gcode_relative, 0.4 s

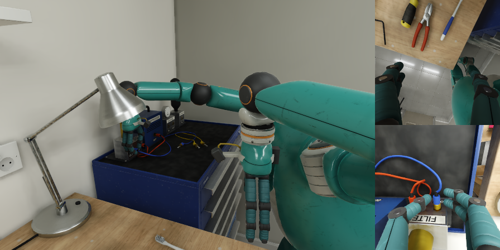R 630 -105 57, -1 -13 -99, 28 95 -12, 23, tips 0 -21 146, 12 20 146, -12 19 147. L 236 301 114, 0 0 -100, 0 -100 0, 126, tips 0 75 145, 12 -74 147, -12 -74 147. Base. Camera 309 720 418, 13 -95 -30, -99 -13 -2

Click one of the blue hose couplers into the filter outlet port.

T1 G91 G1 X1.8 Y-0.8 Z-0.5 A-0.1 B-0.4 C0.3 S23.0
